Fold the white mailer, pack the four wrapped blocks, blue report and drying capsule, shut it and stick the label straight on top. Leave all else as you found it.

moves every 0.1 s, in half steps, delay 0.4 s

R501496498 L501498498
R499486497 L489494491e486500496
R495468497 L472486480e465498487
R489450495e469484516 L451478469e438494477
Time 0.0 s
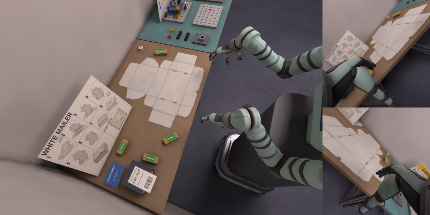C562 R561692415500600500409500541081t513490603i518589604m503590605e640689390 L539690321500600500591500459080t513510603i518411604m503411605e601694274

R484434495e462474530 L432470457e415488462
R486438496e460476522 L424466452e405480449
R490454496 L421464450e402472435
R495472497 L422464451e413466443
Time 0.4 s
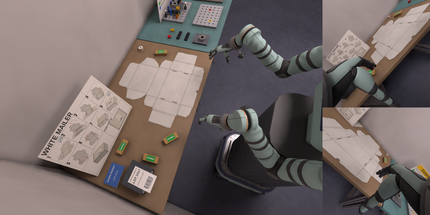C562 R559685415500600500409500541081t513490603i518589604m503590605e636688392 L531687317500600500591500459080t513510603i518411604m503411605e594693271

L426466453e434468463
L439470461
L458478473
L479486484
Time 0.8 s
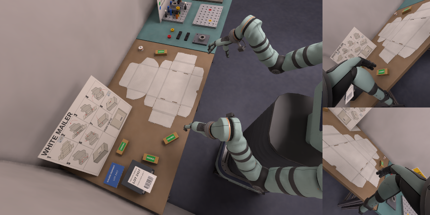C562 R556677414500600500409500541081t513490603i518589604m503590605e629684395 L515681307500600499591499459080t513510603i518411604m503411605e573687259

L494494494
R503496499
hold
L503496499
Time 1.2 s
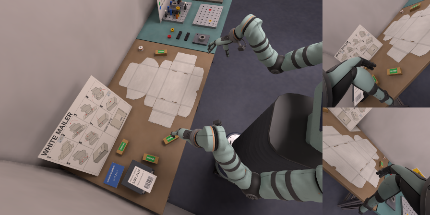C562 R556676414500600500409500541081t513490603i518589604m503590605e628684395 L505676301501600500591499459080t513510603i518411604m503411605e566683256

hold
hold
R504494498
hold
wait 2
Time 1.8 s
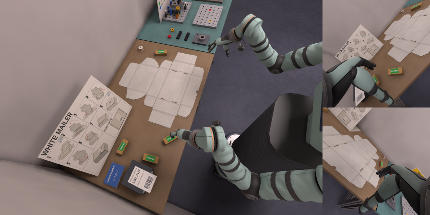C562 R556676414500600500409500541081t513490603i518589604m503590605e628684395 L505676301500600500591500459080t513510603i518411604m503411605e566683256

R503504499 L503504499
R502520501e498522496 L501520498e499520497
R500536500e490542489 L501536498e495538497
R501546498e489552488 L500546500e492548497
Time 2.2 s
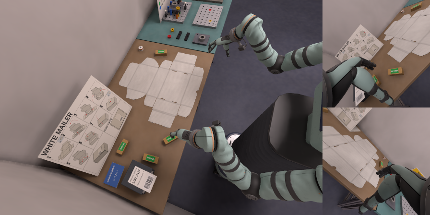C562 R557676414500600500409500541081t513490603i518589604m503590605e628684394 L505677301500600500591500459080t513510603i518411604m503411605e566683256

R500540500e487550487 L500540500e490544496
R501532498e480546480 L503532499e488540497
R504516498e471536475 L503516499e483528496
Re478514479 Le487508494
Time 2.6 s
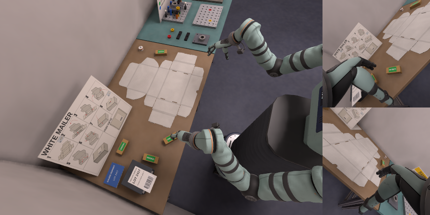C562 R557685414500600500409500541081t513490603i518589604m503590605e628691393 L505686301500600500591500459080t513510603i518411604m503411605e566690254

L504494498
hold
hold
hold
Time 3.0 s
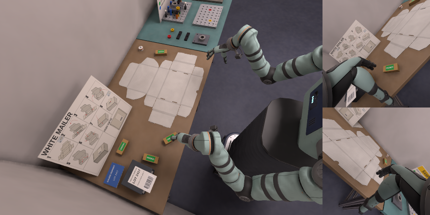C562 R557689414500600500409500541081t513490603i518589604m503590605e623699388 L505689301500600500591500459080t513510603i518411604m503411605e563696253

R500498500
Ri499500500m500490501
Ri497500500m500463490
Ri496500500m501450470
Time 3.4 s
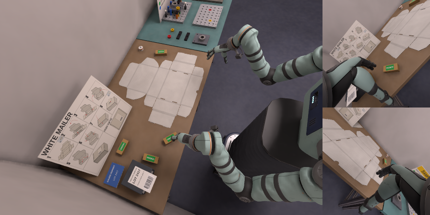C562 R557689414500600500409500541081t513490603i518589604m503590605e623699387 L505689301500600500591500459080t513510603i518411604m503411605e563696253

Ri496500500m502460461
Rm502480468
Rm501495485
Rm500498494
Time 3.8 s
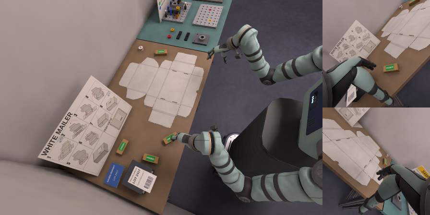C562 R557689414500600500409500541066t513490603i515589604m504547589e623699387 L505689301500600500591500459080t513510603i518411604m503411605e563696253

Rm500500496
B502499500
Rm500500498 B511495502
B523488504
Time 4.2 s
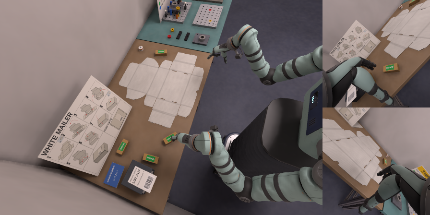C562 R557689414500600500409500541060t513489603i513588604m505537566e623699387 L505689301500600500591500459080t513510603i518411604m503411605e563696253

B534482505
B543478506
B549475507
B552474508
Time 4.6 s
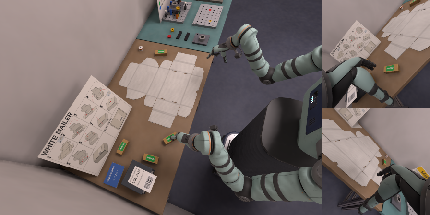C562 R552688418500600501409500540060t513489603i513588604m505537563e619699392 L501689304500600500591501460080t513510603i518411604m503411605e560696257

B552474508
B548476507
B542479506
B533483505
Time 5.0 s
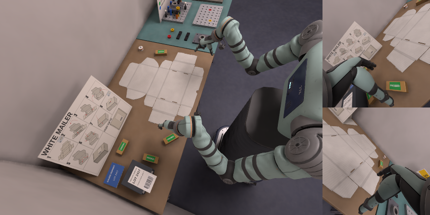C562 R535689435500600500408501539060t513489603i513588604m505537562e602699410 L486689320500600500592500461080t513510603i518411604m503411605e546696274

B521489503
hold
hold
hold
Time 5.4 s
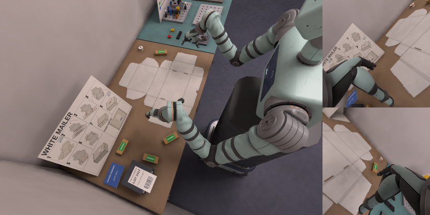C562 R519689449501600500407501537060t513489603i513588604m505537562e587699425 L473689333500600499593500463080t513510603i518411604m503411605e534696288

hold
hold
hold
hold
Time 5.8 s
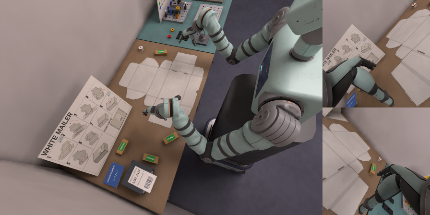C562 R519688450500600500407500537060t513489603i513588604m505537562e586699426 L473689333500600500593500463080t513510603i518411604m503411605e533696289

hold
hold
hold
R503500492t500503501i500497501e507502504 L505502518499512502500
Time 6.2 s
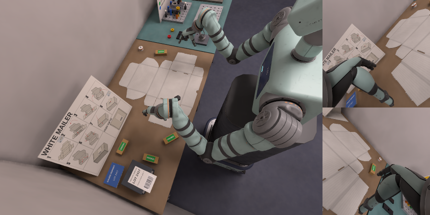C562 R518689451500600500407501537060t513489603i513588604m505537562e586699427 L471689334500600500593500463080t513510603i518411604m503411605e532696290

R505504484501500503500t500508501i500492499e516506508 L509508539498526503500
R509506475t500510498i500488494e526508512 L513508546500532504500
R511508467501500503500t500511493i500488489e531508515 L516508550500534504500
R514510459502500504500t500512488i500490487e535508515 L516510550498536506500
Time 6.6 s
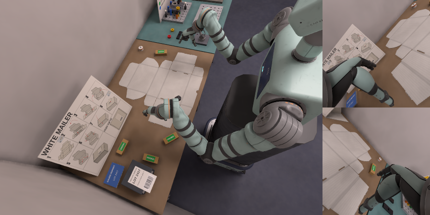C562 R518689449500600500407500537058t513491604i513586605m505537562e586699427 L473690337499600499590500457080t513510603i518411604m503411605e533696289

R516512453501500506500t500510488i500497494e536510514 L516510550498536506500
R515514450t500504493i500497496e536508511 L514510549500536504500
R515514450500498504500t500503498i500499499e529510499 L514512549500534504500
R515514450501498506500t500509500i501489496m500500498e526514486 L514510549500534504500
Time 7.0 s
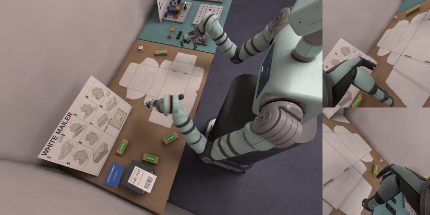C562 R521692441497600502407497537035t513506597i513570594m505537562e593701429 L475693348495600498576503435080t513510603i518411604m503411605e532695290

R517516451t500502499i499500500m501500500e525514480 L514510549500536504500
R515514450500500504500i500501500m500500501 L514510549500536504500
R516514449501500506500m500500501 L514510549500536504500
R516514449502500504500 L516510550500536504500
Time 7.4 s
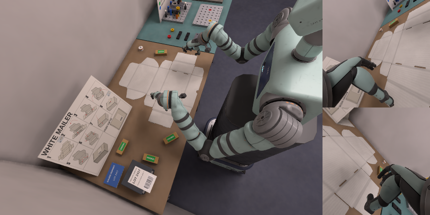C562 R523695432494600503407493536029t513510592i513567592m505537562e600704429 L477696358492600498558504419080t513510603i518411604m503411605e531695293

R515514450502500504500 L516510550498534506500
R514514452501500506500e519504503 L514510549498534506500
R514514452500498504500e517502506 L514510549500536504500
R511514453501498503500e513504494 L514510549500536504500
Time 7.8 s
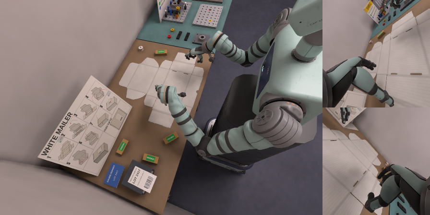C562 R527699419490599504408489537029t513511591i513568592m505537563e606706425 L480699371487599500530504405080t513510603i518411604m503411605e528693297

R508514453501500506500e511504490 L514510549500534504500
R506516454501500506500e508504491 L514510549500534504500
R505516456e505502492 L514510549498534506500
R504520457501500503500 L514514549498536506500e482474529
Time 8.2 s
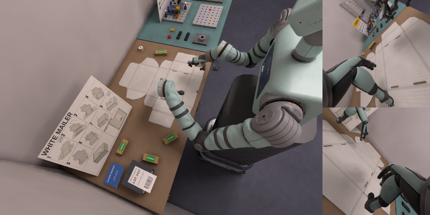C562 R529702410487599505408486536029t513511591i513568592m505537563e610707424 L482702381484599502507503400080t513510603i518411604m503411605e526690303

R504526460501500506500 L513520546500534504500e478472524
R509534470 L511542538498528503500e484480518
R513538480 L509562527498520503500e496492514
R515536488 L506558513501510503500e500498504
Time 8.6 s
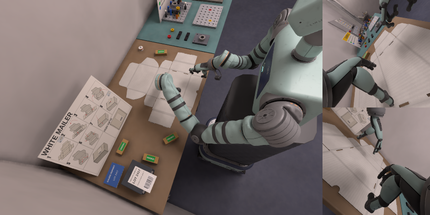C562 R530707400484598507408483536029t513511591i513568592m505537563e612707422 L485705392482598505479501402080t513510603i518411604m503410605e522686310

R517528492 L503546502e499500494
R512520496 L501534498e500502496
R504512498 L501524498
L503512499
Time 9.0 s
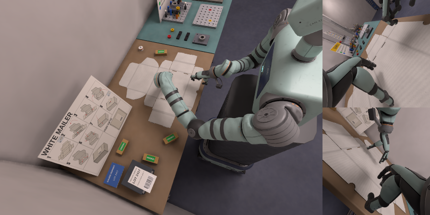C562 R532716395482598507409481536029t513511591i513568592m505537563e616707424 L486718399480598507464499407080t513510603i518411604m503410605e521683313

hold
hold
hold
hold
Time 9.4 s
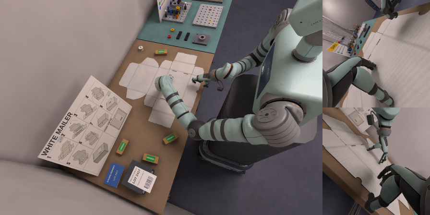C562 R533719394482598507409481536029t513511591i513568592m505537563e617707426 L486722399480598508464501407080t512510603i517411604m503410605e521684312

R499498502 Lt501500500i501500500m502499501
Lt502500500
L501506498
Li501500500
hold
Lt501499500
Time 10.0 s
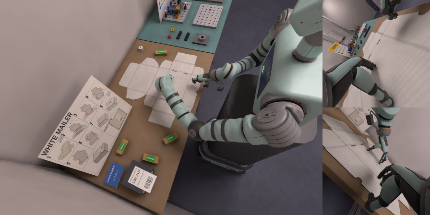C562 R533719395482598507409481536029t513511591i513568592m505537563e617707426 L486722399480598509464501407080t512511603i517411604m503411605e521684312

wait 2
Lt502499501
Lm502500501
Li501501500
R492508505 L496510502
R485522509 L490514505t502499500
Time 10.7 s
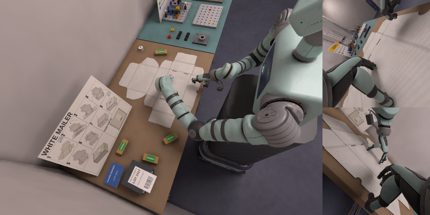C562 R533719395482598507409481536029t513511591i513568592m505537563e617707426 L486722399480598509464501407080t512511603i518410604m503410605e521684312

R485524509 L491516504496502500500m501499501
R490520505 L493518503i499501500e494492506
R490514505 Lt498497500e494494501
R490506505 Li499501500m499498501
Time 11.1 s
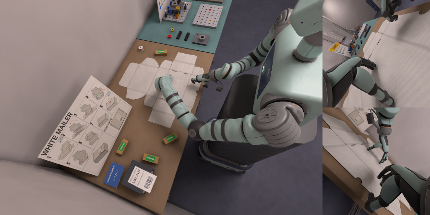C562 R531721395482598507409481536029t513511591i513568592m505537563e616706427 L485722399480598510464502407080t515511603i519411604m506411605e521683313

R490504505 Lt497496501m498498501
R488504507 Lt497495501i499503501
R487504509t500499500 Lt498493502i500501501m498498501
R488504507 Lt497492502m497498501
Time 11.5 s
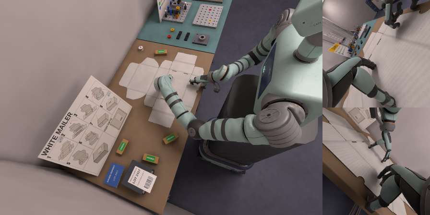C562 R530724396482598507409481536029t513511591i513568592m505537563e615706429 L485722399481598510463502407080t515512602i518412604m506411605e519682313

R490504505 Lt497491502i500501500
R491504506 L494518501t497491502i500502500m497498501
R494502506 L497518501t497492501
R495500504 Lt497494500i500505501m498500500
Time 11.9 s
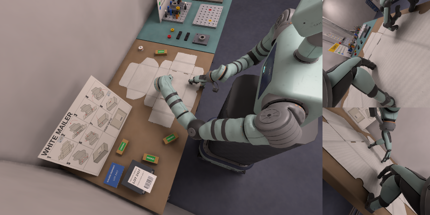C562 R528724397483598507409481536030t512510591i513568592m505537563e614706429 L485722399481598509463502407080t515512603i518412605m504410605e519682313

R495496504 Lt497495500m499501500
R495494504t500501500 Li501507502
R495490504502500501500 L497518501i501508502
R496488502t500502499 Lt499496501i501510503m500502501
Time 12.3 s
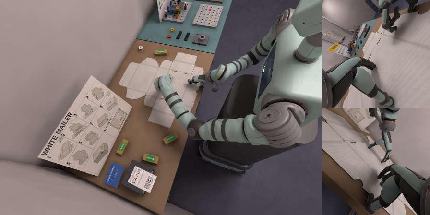C562 R528724397483598507409481536031t513509591i513568592m505537563e614706429 L486722399480598509463501407080t513510603i517412604m503408605e519682313

R496488502501500503500 Lt500496501i502511503
R496488502500500504500 Li502513503
R496486502500500504500 Lt501496501i502514503m501502500
R493484503502500504500t499503499
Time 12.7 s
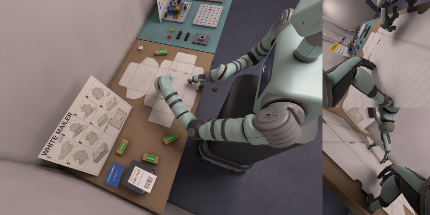C562 R527722397482598508409480536031t513509591i513568592m505537563e613706428 L486722399481598509463501407080t511510602i516412604m502409605e519682313

R493486503502500504500t499500500e493498507 Lt502496501i502513503m501502500
R494486501501500506500t500499500 Li502513503m501501500
R496484502501500506500 Lt502496501m501501500
R496482502502500504500 Lt503496501
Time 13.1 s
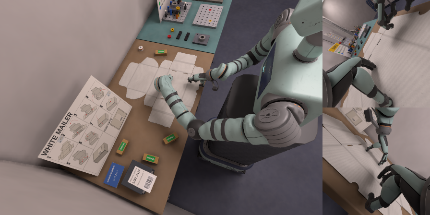C562 R526719397478597509409477535029t513511590i513568592m505537563e613706428 L486722400481598510463502407080t511510602i517414605m503411606e520683313

R496488502502500504500 Lm501500500
Li503512502
R497498501 Lt503496501
hold
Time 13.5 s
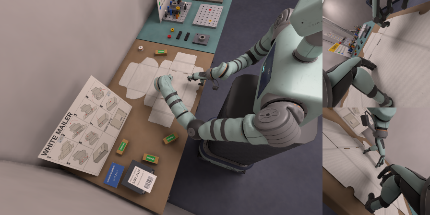C562 R526716398475596510410473535029t513510591i513568592m505537563e612706429 L485722400481598510463502407080t511510602i517414605m503411605e519683313

Lt503496501
Li502513503m500499500
Lt504496501
R497500501
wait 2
Lm500499499
hold
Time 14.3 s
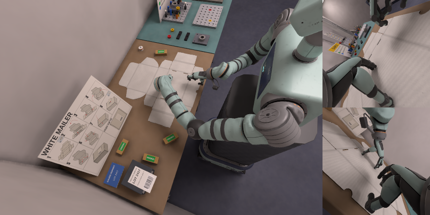C562 R525716398474596510411472535030t513510591i513568592m505537563e612706429 L485722400481598510463502407080t512510602i518414605m504411605e519682313

Lt504496501
hold
Lt505496501m500500501
R506502499499500497500
R515512495497500493500
R519518493495500490500
R519518493496500488500
R515512495498500492500
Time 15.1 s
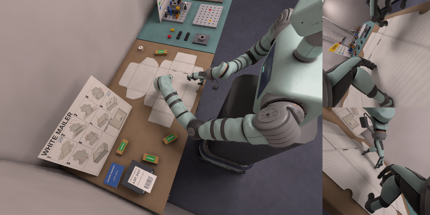C562 R525716398474596510410472535030t513510591i513568592m505537563e612706429 L485722400481598510463502407080t512510602i518414605m504410605e519682313

Lt505496501
hold
Lt506496501
hold
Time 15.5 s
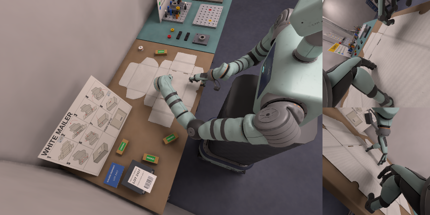C562 R530720396481598508409480535030t513510591i513568592m505537563e616707427 L485722400481598510463502407080t512510602i518414605m504410606e519682313

hold
R499504502 L497518498
R497512501 L493518500
R494516501 L493520500i502512502
R493516503e497496512 L496522500
R492514505498500499500e495496511 Li500512502
R491508504e496498507 Lt503496500
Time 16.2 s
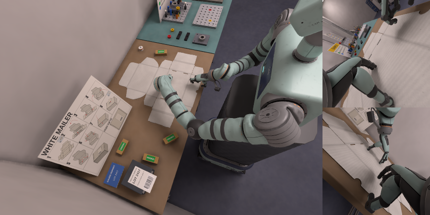C562 R530722396482598508409480536030t513510591i513568592m505537563e616707427 L485721400481598510463502407080t514510603i519414605m504410606e519682314

R490504505 Lt502496501i499512503
R486504508
R486504508 Lt502496501i499512502
R488504507 Lt502495501
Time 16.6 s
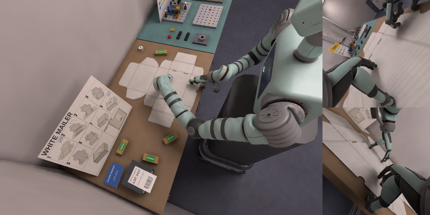C562 R529724396482598507409481536029t512510591i513568592m505537563e615706429 L485721400481598510463502407080t515511602i520414605m504410606e519682314

R490504505 Lt501495501i499511502
R490506505
R490504505 L496522500i499512502
R491502506t501501500 L496522500i499512502
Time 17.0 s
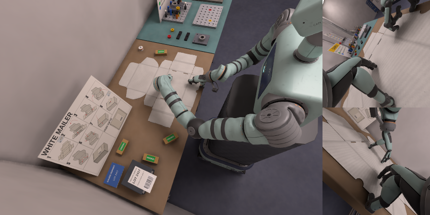C562 R527724397482598507409481536030t513510591i513568592m505537563e613706429 L485721400481598510463502407080t514511602i519414605m504410606e519682314

R491498506 L496522500
R492496505t501502500 L497522498
R492492505
R493490503t501503499
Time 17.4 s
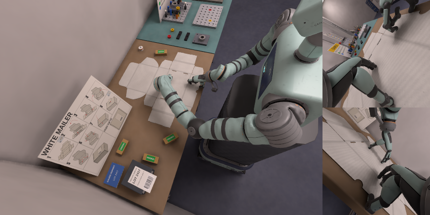C562 R527724397483598507408481536031t512509591i513568592m505537563e613706429 L485721400481598510463502407080t513510602i518414605m504410606e519682314

R493488503501500503500t500504499
R492488502502500504500t500504498
R491486504502500504500t500505498
R491486504501500506500 Li501512502
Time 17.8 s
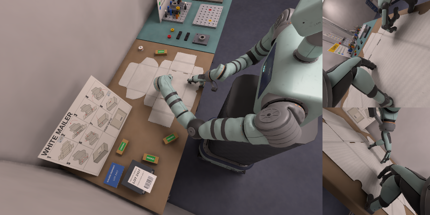C562 R527723397482598507408481536032t513508592i513568592m505537563e613706429 L485722400481598510463502407080t512510602i517414605m504410606e519682314

R493486503t500501499
R496484502502502504500t500498501 L497522498i502512503
R493484503503502507500 Li502513503
R493484503501500506500 Li502512503
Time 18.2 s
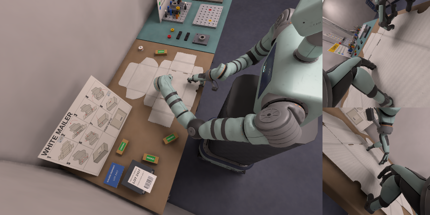C562 R526720398479598508409478535028t513512590i513568592m505537563e613706429 L485722400481598510463502407080t512510602i516414605m504410606e519682314

R495488504502500504500e494496510 Lt504496500
R496494502501500503500e496496510
Li502511502
hold
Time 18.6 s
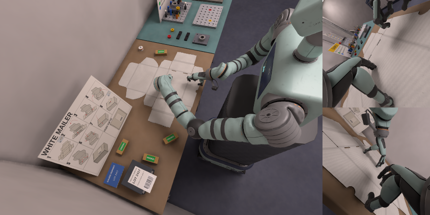C562 R525717398475596510410473535029t513511591i513568592m505537563e612706429 L485721400481598510463502407080t513510602i517415605m504410606e519682314

Li502511502
hold
Li502512502
hold
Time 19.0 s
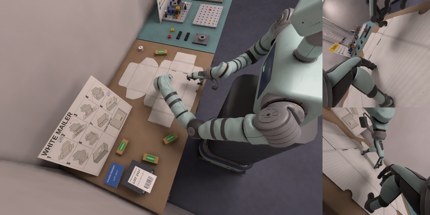C562 R525716398474596510411472535029t513510591i513568592m505537563e612705430 L485722400481598510463502407080t513510602i517414605m504410606e519682314

Lt503496501
hold
R499500502
R506506499499500494500 Li502513503
R518514495496498491500
R520518494495498490500
R518516495496500491500 Li503512502
R511510498497500493500
hold
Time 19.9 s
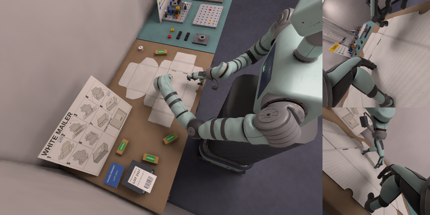C562 R526717398476597509410475535029t513510591i513568592m505537563e613706429 L485721400481598510463502407080t513510602i517414605m504410606e519682314

R500500500
hold
hold
R496508502 L496520500
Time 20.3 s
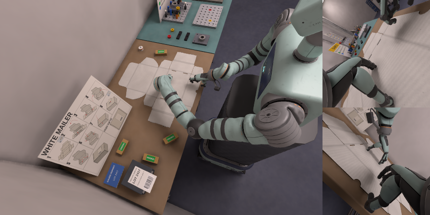C562 R530720396482598507408480535029t513510591i513568592m505537563e615706428 L485721400481598510463502407080t513510602i518414605m504410606e519682314

R495516504 L493520500494498501500
R495518504501500498500 L493522500
R492516505 L496526500
R491510504 Li499512503
R490506505t499500500 Lt500496500
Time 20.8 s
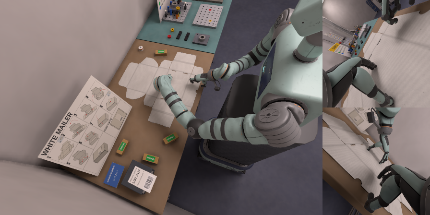C562 R530722396482598507408481535029t513510591i513568592m505537563e616706429 L484721400481598509464502407080t515510602i520414605m504410606e519682314

R487506506t499500500 Li499512502
R486506508 Lt500497501i499512502
R485506509 Lt500497501
R485504509e491496511 Lt500496501i499512502
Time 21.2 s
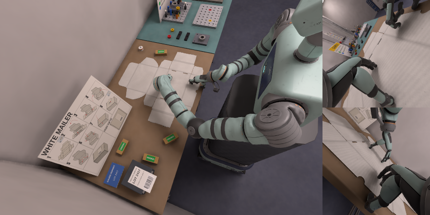C562 R529724397482598507408481535029t513510591i513568592m505537563e615706429 L484721400481598509464502407080t514510602i520414605m504410606e519681314

Rt500499500e494496510
R488506507 L494526498
R488504507t500501499 L496526500
R488500507 L496526500
